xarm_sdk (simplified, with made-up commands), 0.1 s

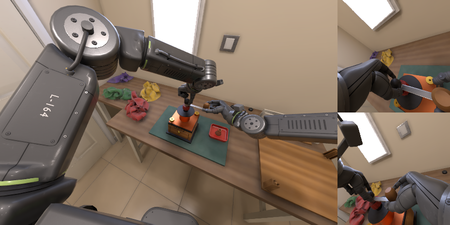R 545 -85 228, 22 91 -36, 97 -24 0, 18, tips 13 18 104, 13 61 105, 5 36 62, -8 34 56, -18 33 50. L 569 -1 235, 0 0 -100, -86 -52 0, 15, tips 12 -19 105, 12 -59 106, 6 -36 62, -8 -34 56, -18 -33 50. Base. Camera 135 12 575, 70 13 -70, 18 -98 0
right.set_servo_cartesian([545.1, -85.3, 228.5, -179.7, -69.1, 75.8])
right.set_gripper_position(189)
right.move_thumb(12.8, 18.1, 104.2)
right.move_index(13.0, 61.1, 105.3)
right.move_middle(5.1, 36.1, 62.4)
right.move_ring(-8.2, 34.1, 55.5)
right.move_little(-18.3, 33.1, 50.1)
left.set_servo_cartesian([569.3, -1.2, 234.8, 180.0, 0.0, -58.9])
left.set_gripper_position(163)
left.move_thumb(12.2, -19.3, 104.6)
left.move_index(12.4, -58.7, 105.5)
left.move_middle(5.6, -36.1, 61.9)
left.move_ring(-8.0, -33.9, 55.6)
left.move_little(-17.6, -32.8, 49.8)
base.move(0.0, 0.0, 0.0)

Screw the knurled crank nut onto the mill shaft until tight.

right.set_servo_cartesian([544.9, -85.2, 228.7, -179.8, -69.1, 75.9])
right.set_gripper_position(187)
right.move_thumb(12.7, 18.5, 104.1)
right.move_middle(5.8, 36.2, 62.0)
right.move_ring(-9.0, 34.1, 55.6)
right.move_little(-18.1, 33.2, 50.2)
left.set_servo_cartesian([568.6, -1.0, 234.9, 180.2, 0.2, -55.8])
left.set_gripper_position(101)
left.move_thumb(12.1, -22.6, 104.6)
left.move_index(12.4, -52.8, 105.5)
left.move_middle(5.2, -36.2, 61.7)
left.move_ring(-8.1, -33.6, 55.0)
left.move_little(-17.4, -32.8, 50.3)
base.move(0.1, -0.1, 0.0)
